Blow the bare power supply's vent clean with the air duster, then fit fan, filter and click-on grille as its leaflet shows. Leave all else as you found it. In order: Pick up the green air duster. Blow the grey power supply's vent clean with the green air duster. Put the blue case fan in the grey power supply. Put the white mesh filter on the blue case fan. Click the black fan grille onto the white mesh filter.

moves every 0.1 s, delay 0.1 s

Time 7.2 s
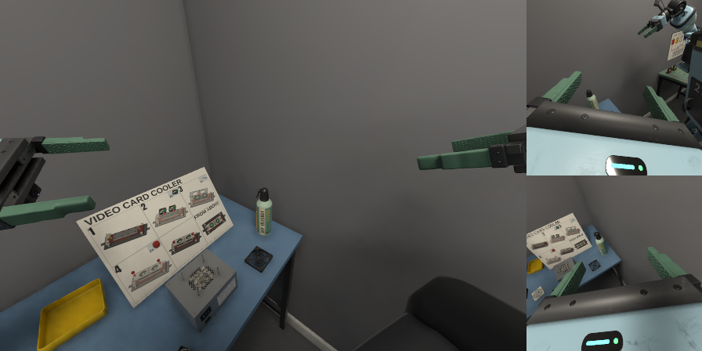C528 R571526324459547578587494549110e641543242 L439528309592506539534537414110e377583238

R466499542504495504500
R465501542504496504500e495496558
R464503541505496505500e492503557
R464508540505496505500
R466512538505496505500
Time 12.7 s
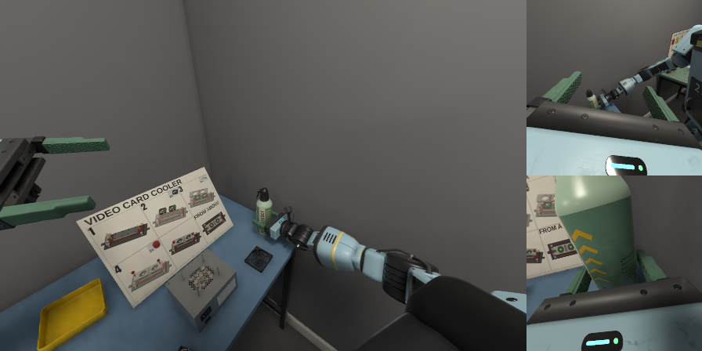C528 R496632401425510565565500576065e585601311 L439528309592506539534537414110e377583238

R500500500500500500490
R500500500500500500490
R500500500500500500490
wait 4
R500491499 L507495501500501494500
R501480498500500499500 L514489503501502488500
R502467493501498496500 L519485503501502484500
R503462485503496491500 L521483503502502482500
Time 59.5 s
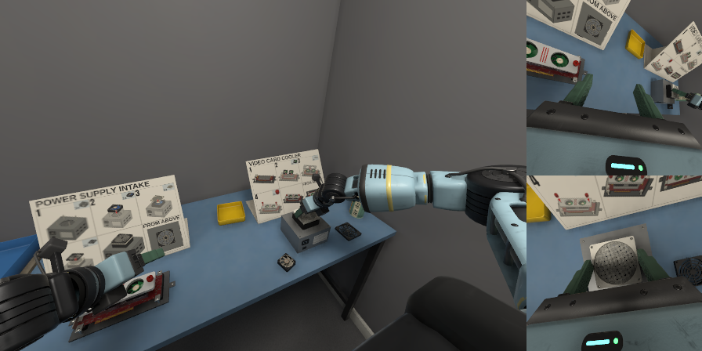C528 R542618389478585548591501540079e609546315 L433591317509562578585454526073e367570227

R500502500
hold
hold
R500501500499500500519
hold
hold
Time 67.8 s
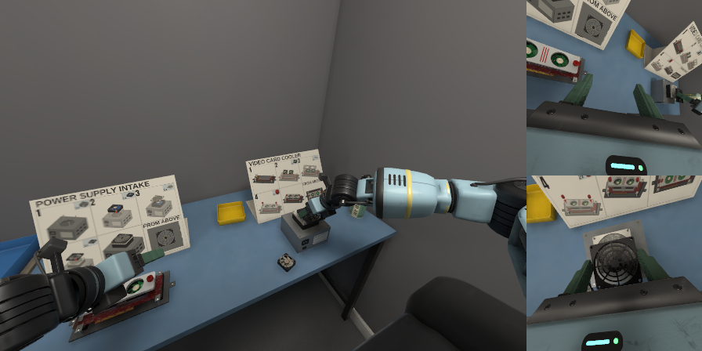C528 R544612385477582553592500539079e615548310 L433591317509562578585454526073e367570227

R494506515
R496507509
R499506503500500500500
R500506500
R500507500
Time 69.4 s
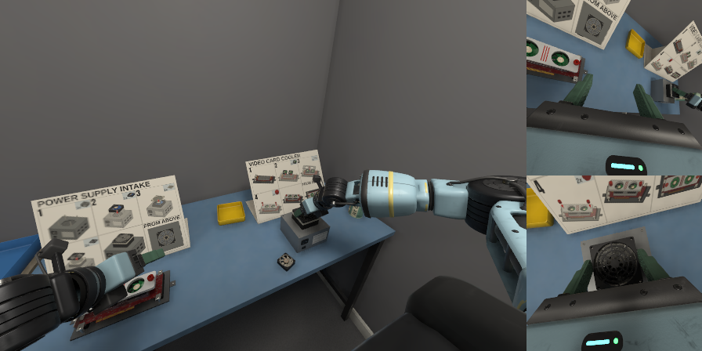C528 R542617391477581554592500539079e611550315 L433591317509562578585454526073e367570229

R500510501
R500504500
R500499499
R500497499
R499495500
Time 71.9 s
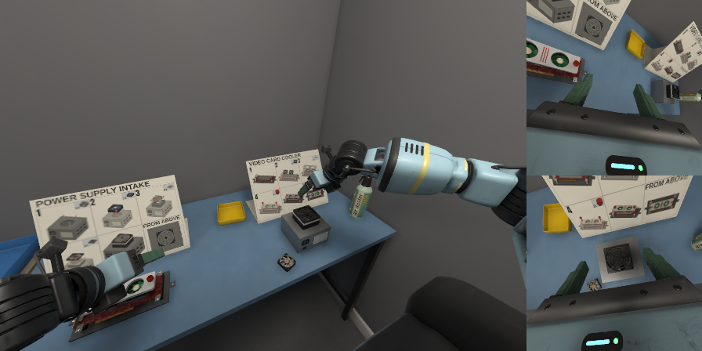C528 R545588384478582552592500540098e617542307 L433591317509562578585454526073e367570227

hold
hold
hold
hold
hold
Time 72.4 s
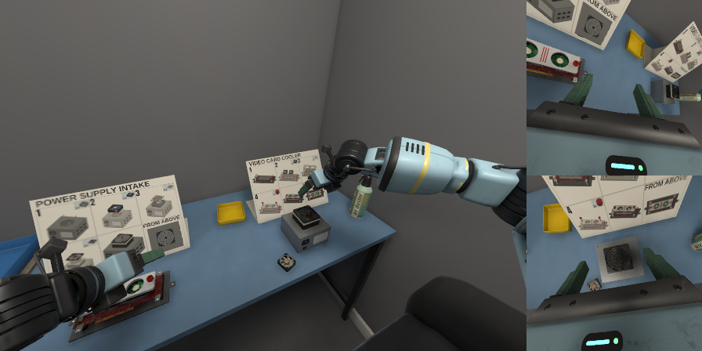C528 R545588384478582552592500540098e617542308 L433591317509562578585454526073e367569227

hold
hold
hold
hold
hold
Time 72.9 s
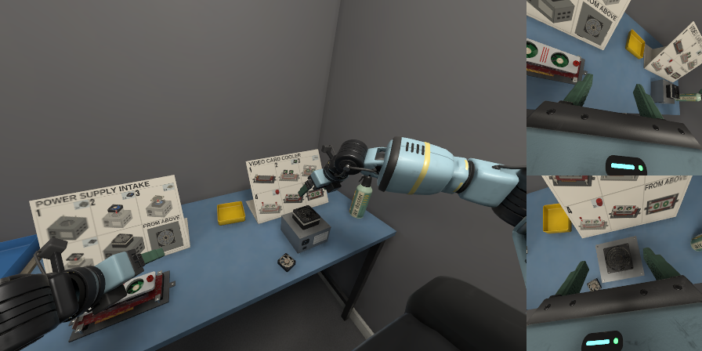C528 R545588384478582552592500540098e617542308 L433591317509562578585454526073e367569227

done
